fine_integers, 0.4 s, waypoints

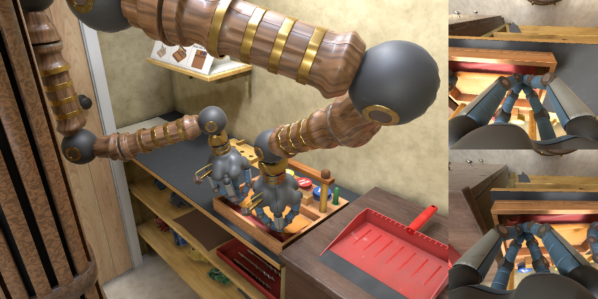R 452 -280 857, 20 8 -98, 66 72 20, 2, tips 0 -10 180, 12 -3 181, 2 12 184, -9 4 180. L 453 -94 854, 20 -8 -98, -71 68 -20, 2, tips 0 11 177, 9 1 181, 2 -10 178, -9 -3 178. Base. Camera -171 -857 1531, 54 71 -46, 78 -63 -5
45248,-27969,85733,10883,27647,2273,217,0,-960,17960,1185,-278,18056,173,1217,18375,-885,427,17970,45329,-9369,85367,-11786,27344,-2360,151,0,1097,17723,899,139,18072,246,-1014,17755,-943,-282,17842,0,0,0

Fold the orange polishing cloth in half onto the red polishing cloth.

44877,-27979,85486,11004,27949,2095,0,0,1081,16683,-1896,45,16008,-44,-2464,16019,2002,-37,15908,44990,-9314,85207,-11900,27577,-2232,0,0,-693,16600,-2395,-39,15603,33,1669,15903,1940,43,15788,1,5,3
